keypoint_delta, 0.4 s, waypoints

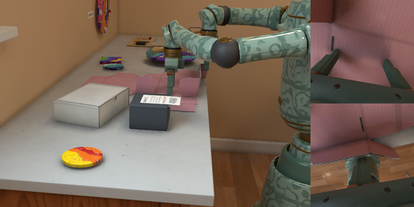R 220 370 1566, -1 100 0, 10 0 99, 0. L 72 420 1431, 0 100 0, 10 0 100, 95. Base. Camera 1285, 1 32 95, 100 -3 0

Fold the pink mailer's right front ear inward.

R498500502500501499500501499 L500509500501500503500498494 B500500500
